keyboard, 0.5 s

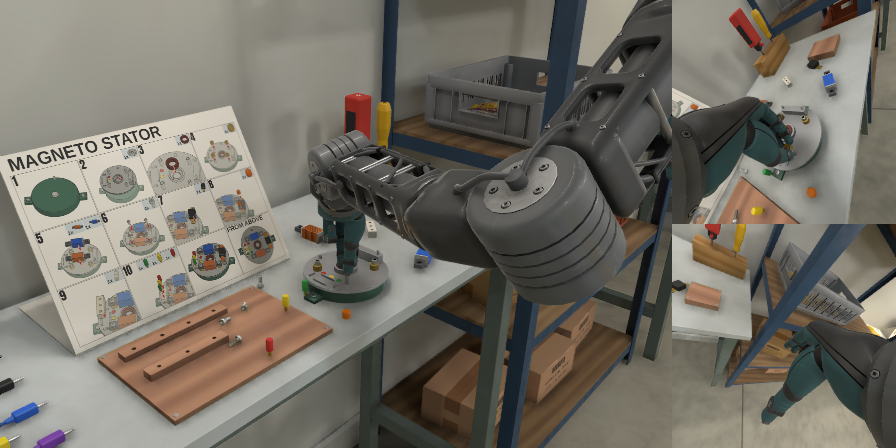R 541 360 1070, 0 100 0, -28 0 96, 96, tips 15 -12 123, 21 106 124, 4 106 125, -13 107 122. L 21 466 890, 0 100 0, 4 0 -100, 6, tips 15 -36 125, 24 -57 125, 6 -57 126, -10 -42 58. Base. Camera 529, 0 41 91, 100 -1 0

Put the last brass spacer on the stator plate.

L> f7 w1 j2 x6
